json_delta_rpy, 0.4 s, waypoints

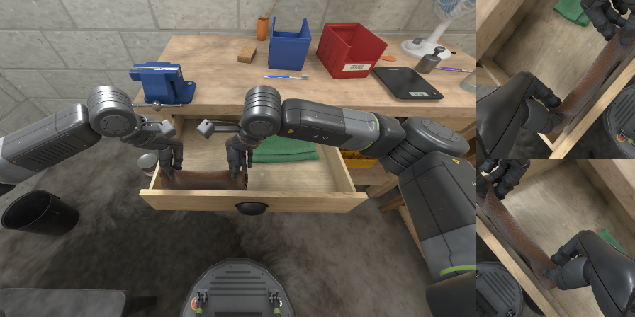R 403 8 848, -41 0 -91, 86 34 -38, 0, tips 25 37 124, 21 55 127, 6 47 125, -12 47 121, -28 49 109. L 405 181 848, -41 1 -91, -86 35 38, 2, tips 13 -34 124, 22 -52 126, 4 -52 126, -12 -47 122, -28 -48 109. Base. Head 0 46. Camera 143 1 1272, 59 0 -81, 0 -100 0

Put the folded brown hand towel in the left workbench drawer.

{"right": {"position": {"x": 63.1, "y": -1.4, "z": -77.0}, "rotation": {"roll": -0.2, "pitch": -2.6, "yaw": 0.0}, "thumb": {"thumb_x": -5.6, "thumb_y": 28.5, "thumb_z": -13.1}, "index": {"index_x": -2.3, "index_y": -21.8, "index_z": -9.1}, "middle": {"middle_x": -1.2, "middle_y": -7.1, "middle_z": -4.2}, "ring": {"ring_x": 0.2, "ring_y": 0.2, "ring_z": 0.6}, "little": {"little_x": 0.3, "little_y": 0.4, "little_z": -0.2}}, "left": {"position": {"x": 63.1, "y": -0.2, "z": -77.0}, "rotation": {"roll": -0.1, "pitch": -2.4, "yaw": 0.3}, "grip": 0.00, "thumb": {"thumb_x": 4.6, "thumb_y": -30.4, "thumb_z": -12.9}, "index": {"index_x": -2.1, "index_y": 19.8, "index_z": -8.7}, "middle": {"middle_x": 0.5, "middle_y": 11.1, "middle_z": -5.6}, "ring": {"ring_x": 0.1, "ring_y": 0.4, "ring_z": -0.2}, "little": {"little_x": 0.1, "little_y": 0.0, "little_z": 0.0}}, "head": {"pan": -0.2, "tilt": 0.0}}
